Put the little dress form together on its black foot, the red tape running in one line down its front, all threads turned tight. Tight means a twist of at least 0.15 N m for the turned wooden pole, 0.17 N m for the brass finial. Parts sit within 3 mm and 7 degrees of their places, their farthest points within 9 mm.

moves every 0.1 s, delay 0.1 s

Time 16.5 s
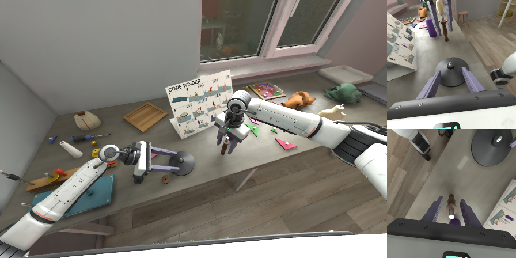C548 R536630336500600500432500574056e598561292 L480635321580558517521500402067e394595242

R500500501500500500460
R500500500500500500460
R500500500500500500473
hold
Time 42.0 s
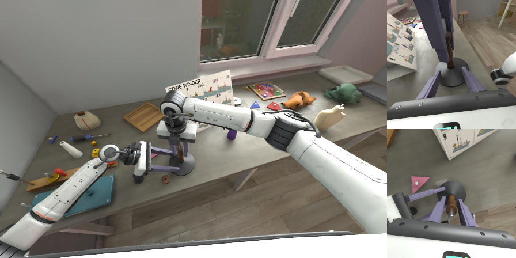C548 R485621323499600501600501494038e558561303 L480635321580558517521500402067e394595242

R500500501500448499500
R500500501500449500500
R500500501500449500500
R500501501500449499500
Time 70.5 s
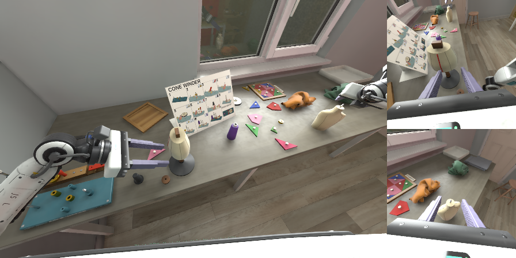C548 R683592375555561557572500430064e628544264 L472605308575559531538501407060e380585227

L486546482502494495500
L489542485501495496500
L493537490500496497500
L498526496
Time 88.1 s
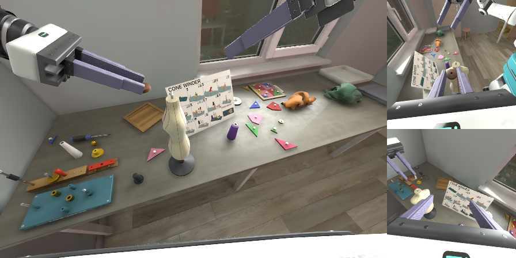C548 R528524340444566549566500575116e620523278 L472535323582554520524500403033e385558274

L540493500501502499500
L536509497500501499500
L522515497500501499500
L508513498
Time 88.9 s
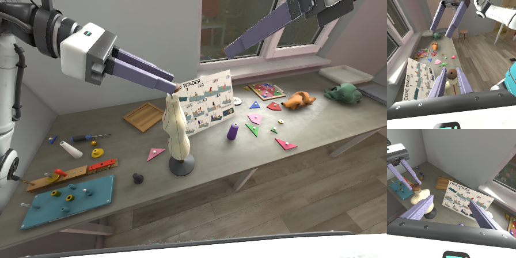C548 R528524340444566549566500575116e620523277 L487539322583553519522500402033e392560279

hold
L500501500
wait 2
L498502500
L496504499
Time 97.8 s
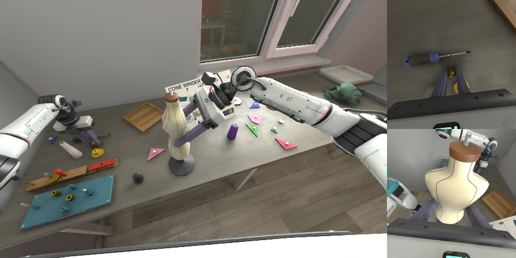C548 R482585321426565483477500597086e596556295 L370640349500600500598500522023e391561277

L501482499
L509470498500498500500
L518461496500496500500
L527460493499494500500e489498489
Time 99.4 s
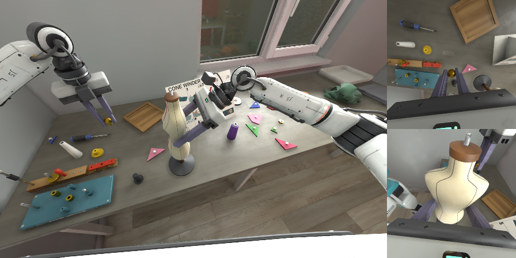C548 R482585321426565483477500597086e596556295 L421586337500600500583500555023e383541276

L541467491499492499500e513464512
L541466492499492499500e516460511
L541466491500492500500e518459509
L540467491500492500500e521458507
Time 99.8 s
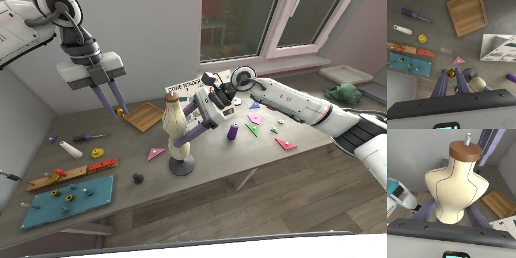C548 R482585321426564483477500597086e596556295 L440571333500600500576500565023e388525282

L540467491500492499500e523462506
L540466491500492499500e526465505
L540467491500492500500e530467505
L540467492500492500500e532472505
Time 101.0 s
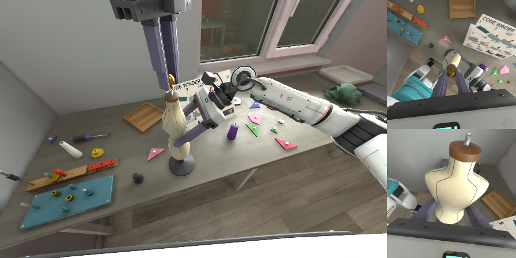C548 R482585321426565483477500597086e596556295 L485540322501600500554500584023e422491286

hold
L499501500
hold
hold
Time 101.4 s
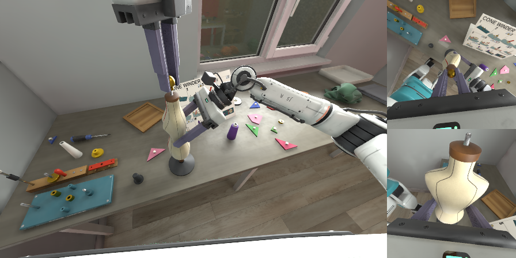C548 R482585321426564483477500597086e596556295 L485541322501600500554500584023e421492286

hold
L501502500
L501504500
L501505500
L500504500
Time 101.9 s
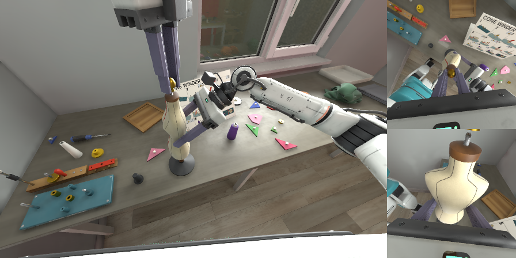C548 R482585321426564483477500597086e596556295 L486542322501600500554500584023e421492286

L500504500
L500505500
L500505500
L500503500
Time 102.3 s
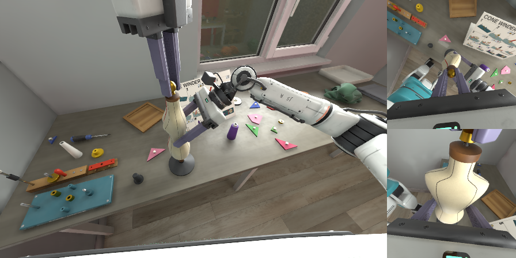C548 R482585321426565483478500597086e596556295 L486544322501600500554500584023e421493287

hold
hold
L500502500500513500500
L500502500500527500500
L500502500500539500500
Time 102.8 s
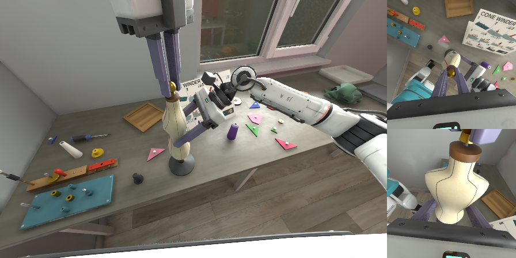C548 R482585321426565483478500597086e596556295 L486544322501600500565500576023e421494287

L500502501500548500500
L500502501501551500500e499504502
L500502500501552500500e499500500
L501502500501552500500
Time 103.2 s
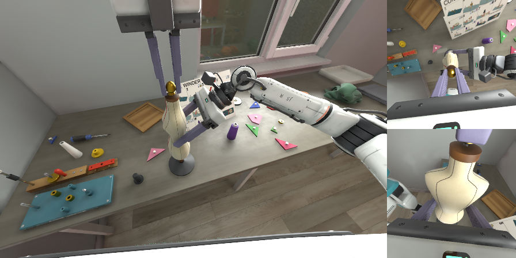C548 R482585321426565483478500597086e596556295 L485544322500600500599500516023e421496289

L501502501500552500500e499501500
L501502501500552499500
L501502500500552499500e499499499
R500500500 L501502500501552500500e499497498
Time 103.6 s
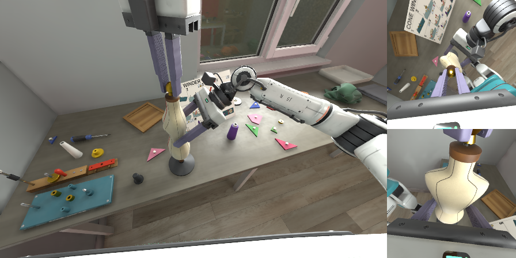C548 R482585321425564483478500597086e596556295 L486544322500600500581499441023e421497289

L501502500501552500500
R500500500500500500500 L501502500500552500500e499501500
L500501500500552500500
L500501500500552500500e499500499
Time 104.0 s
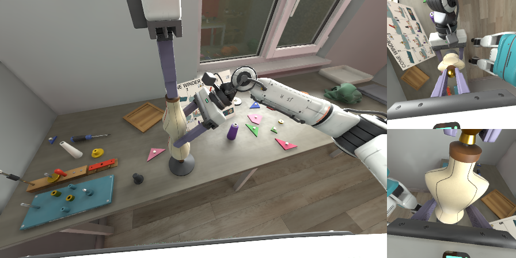C548 R482585321425564483478500597086e596556295 L486544322500600500516500401023e421497289

L500501500500552499500e499498498
L501501500500552499500
L501501500501552500500e499500500
L501501500501551500500
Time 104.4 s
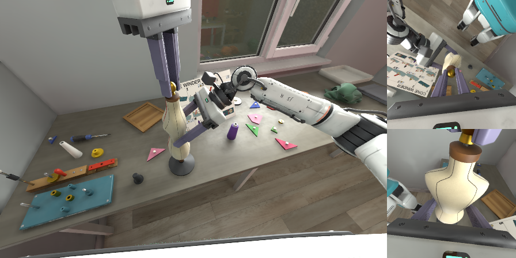C548 R482585321425564483478500597086e596556295 L486544322500600500433500425023e421497289

L500501500501551499500e498499499
L500501500500552499500e498498498
L500501500500551500500
L501501500501551500500e499500500
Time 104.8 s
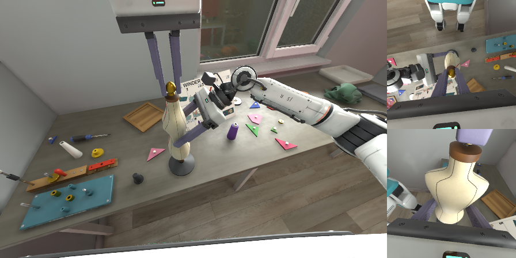C548 R482585321426565483478500597086e596556295 L485544322500600500401500485023e421496289

L500501500501551499500e499499500
L500501500500551499500
L500500500500550500500
L500500500500543500500
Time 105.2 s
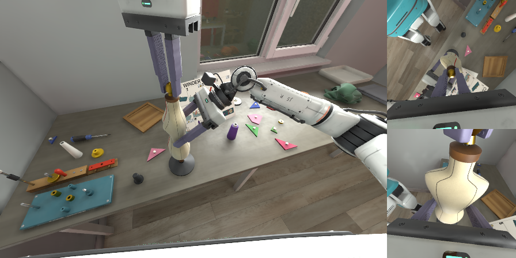C548 R482585321426565483478500597086e596556295 L485544322500600500419500558023e421498290

L500501500500533500513e500504502
L500501500500518499500
L500501500500506499500
L500500500500501500500
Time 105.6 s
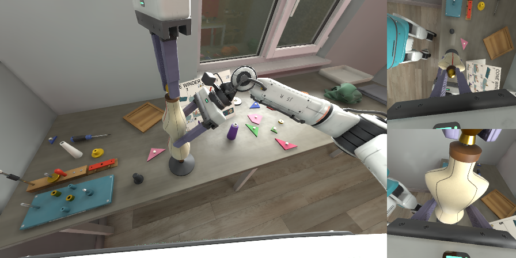C548 R482585321425564483478500597086e596556295 L485545322501600500449501586036e420500291

hold
hold
hold
L500500500500486500500
L500500500500472500500
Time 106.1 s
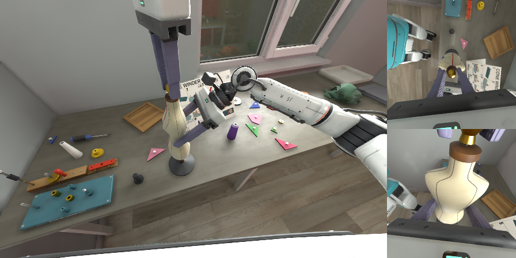C548 R482585321425564483478500597086e596556295 L485544322501600500449500586036e421500291

L500500500500461500500
L500500500500453500500
L500500501500449500500e500489494
L500500500499448500500
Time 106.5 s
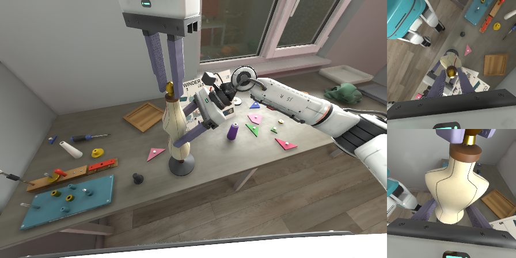C548 R482585321425564483478500597086e596556295 L485544322500600500407500536036e420497289

L500500500499448500500
L500500500500448500500e500489493
L501500500500449500500
L500500500500449500500
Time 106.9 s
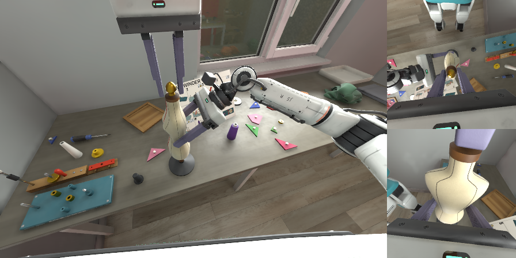C548 R482585321425564483478500597086e596556295 L485544322500600500405500467036e421493287

L500500500500448500500e501488492
L500499500500448499500
L500499500500449499500
L500500500499449500500e504488491
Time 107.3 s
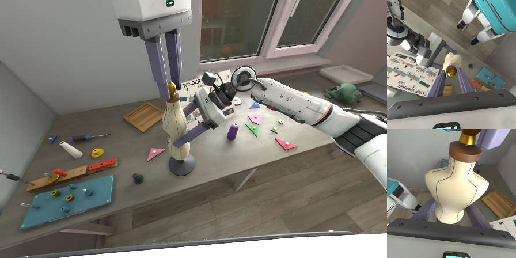C548 R482585321425564483478500597086e596556295 L486544322501600500457500410036e421488284

L500500500499448500500
L501500500500448500500
L500500500500449500500
L500500500500449500500e507487490
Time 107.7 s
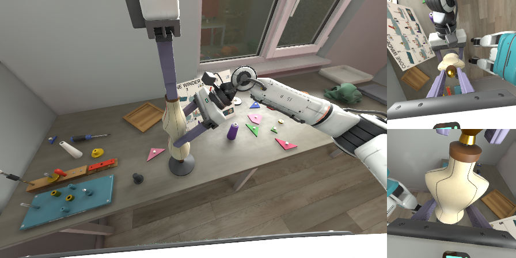C548 R482585321425564483478500597086e596556295 L486544322501600500534500406036e423483280

L500500500500448500500
L500500500500448500500
L500500500499449500500e509488489
L500500500499449500500
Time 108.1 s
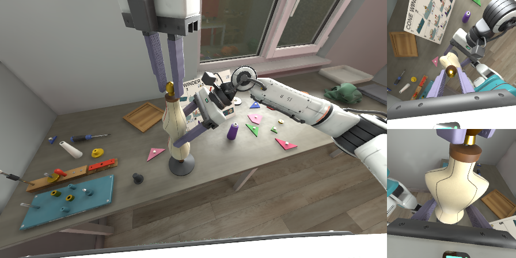C548 R482585321425564483478500597086e596556295 L485544322501600500594499467036e427476274

L501499500500448500500
L500500500500448500500
L500500500500449500500e507493493
L500500500500449500500e504497498
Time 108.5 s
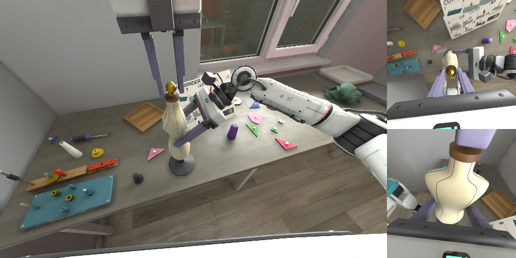C548 R482585321425564483478500597086e596556295 L485544322501600500590499544036e431472270

L500500500499448500500e502499500
L500500500499448500500e501500500
L500500500500449501500e500501501
L500500500500450501500
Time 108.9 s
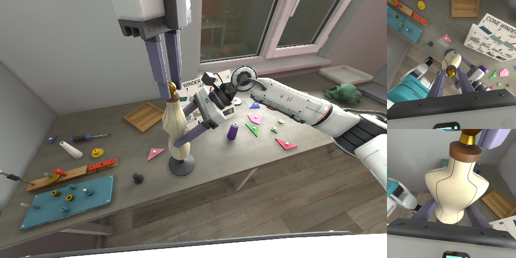C548 R482585321425564483478500597086e596556295 L486544322501600500541500591036e431472270

L500500500499457500500
L500499500500467500500
L500500500500482500500
hold
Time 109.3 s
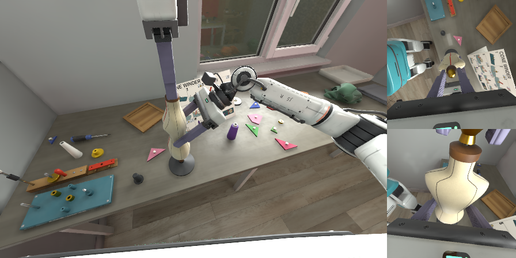C548 R482585321425564483478500597086e596556295 L486544322500600500474500597036e434470267

hold
L500500500500500500463
hold
hold
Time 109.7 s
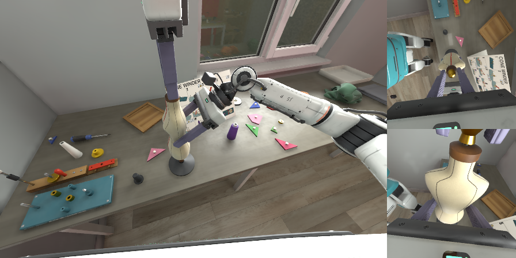C548 R482585321425564483478500597086e596556295 L486544322500600500472500596036e434470267

hold
hold
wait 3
L500500500500513500500
L500500500500528500500
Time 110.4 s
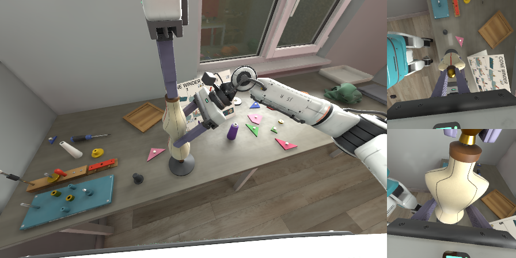C548 R482585321425564483478500597086e596556295 L486544322500600500475500597023e434470267

L500500500500540500500
L500500500500547500500
L500500500500550499500
L500500500500551499500
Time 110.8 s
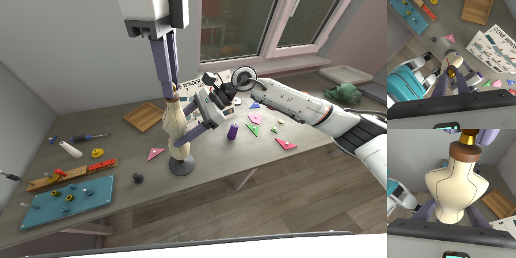C548 R482585321425564483478500597086e596556295 L486544322500600500546500589023e428475273

L500500500501551500500
L501500500501552500500
L500500500500552499500e493510509
L500500501500551499500
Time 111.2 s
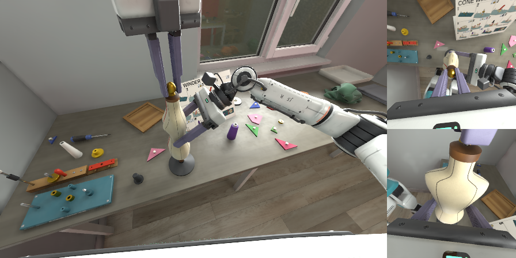C548 R482585321425564483478500597086e596556295 L486544322500600500592500538023e425479277

L500500500500551499500
L501500500501551499500
L501500500501551499500
L501500500500552499500
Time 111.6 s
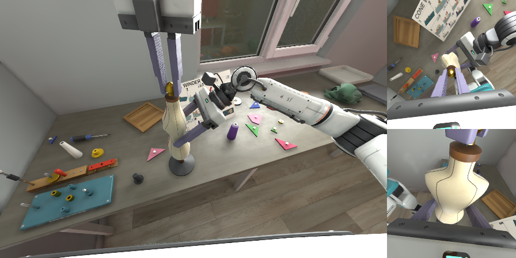C548 R482585321425564483478500597086e596556295 L485544322500600500593500462023e423484281

L501500500500552499500e497510507
L500500500500551499500
L500500500500551500500
L500500500500552500500
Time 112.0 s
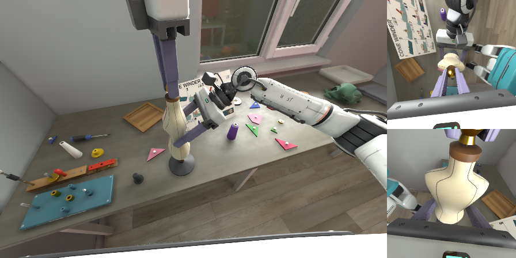C548 R482585321425564483478500597086e596556295 L485544322500600500529500404023e421490285

L501500500500552500500
L500500500500551500500e499509505
L500500500500551500500
L500500500500552499500
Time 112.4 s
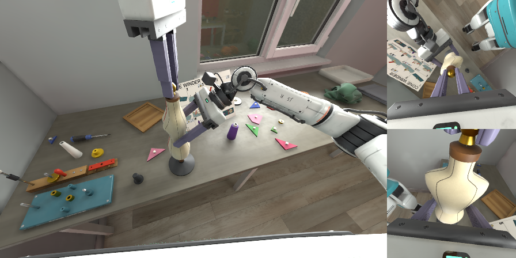C548 R482585321425564483478500597086e596556295 L485544322500600500461500408023e421494287

L501500500500552499500e499507504
L501501500501551500500e499499499
L501501500501551500500
L501501500500552499500e499501500
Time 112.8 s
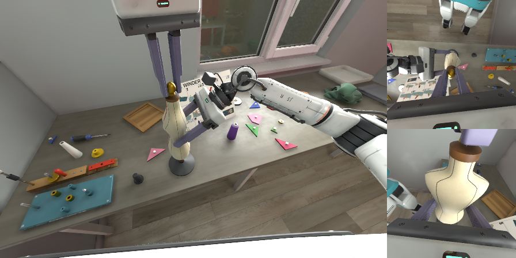C548 R482585321425564483478500597086e596556295 L485544322500600500407500462023e421496289

L500501500500552499500e498498499
L500501500501551499500
L501501500501551499500
L501501500500550500500
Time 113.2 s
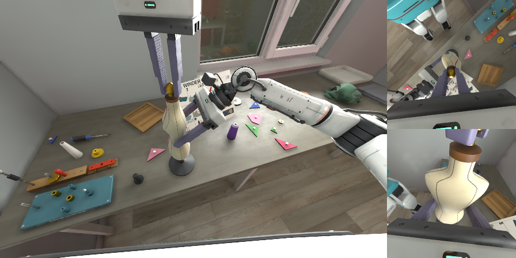C548 R482585321425564483478500597086e596556295 L485545322500600500408500539023e421498290

L500501500500543500500e501506503
L500501500500533500513
L500501500500519500500
hold
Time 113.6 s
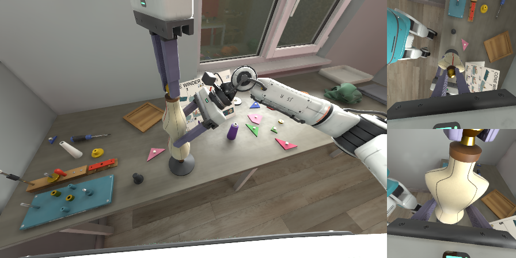C548 R482585321425564483478500597086e596556295 L486544322500600500445500583023e421500291

hold
hold
hold
L500499500500486500500
L500499500500472500500
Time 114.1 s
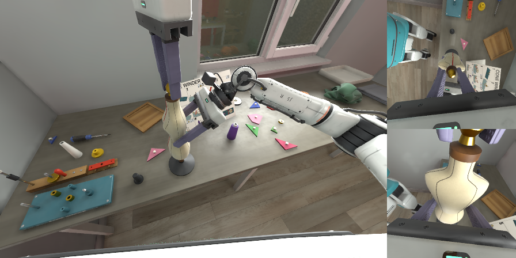C548 R482585321425564483478500597086e596556295 L486545322500600500444500583036e421501291

L500500500500461500500
L500500500499453500500
L500500500499449499500e498489494
L500500500500448500500
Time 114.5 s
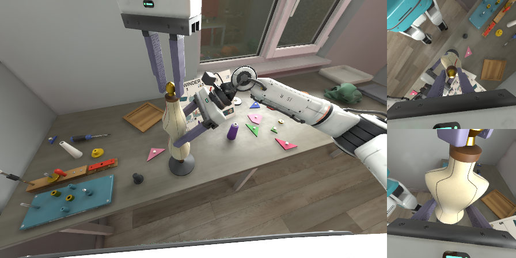C548 R482585321425564483478500597086e596556295 L486545322501600500403501524036e421497289

L500500500500448500500
L500500500500448500500
L500500500500448500500e500489493
L500500499499449500500
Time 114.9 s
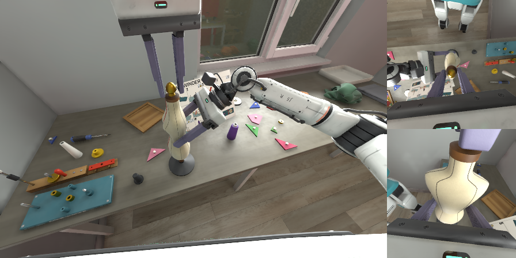C548 R482585321425564483478500597086e596556295 L486545322500600500410500456036e421494287

L500499500499449500500
L500500501500448500500e502488492
L500500500500448500500
L500500499500449500500
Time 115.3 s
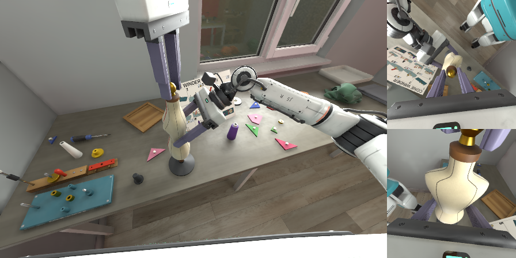C548 R482585321425564483478500597086e596556295 L486545322500600500478500403036e422488283

L500500500500449500500e503488491
L500500500500448500500
L501499500500448500500
L500500500500449500500e505488490
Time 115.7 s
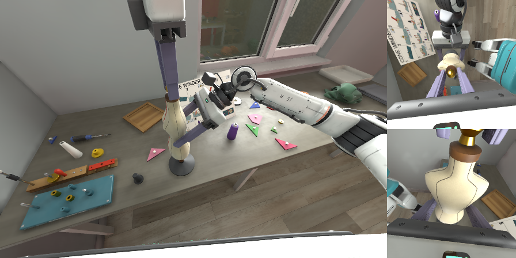C548 R482585321425564483478500597086e596556295 L486545322500600500554500416036e423483280

L500500500500449500500
L500500500500448500500
L500500500500448500500e508487489
L500500500500449500500
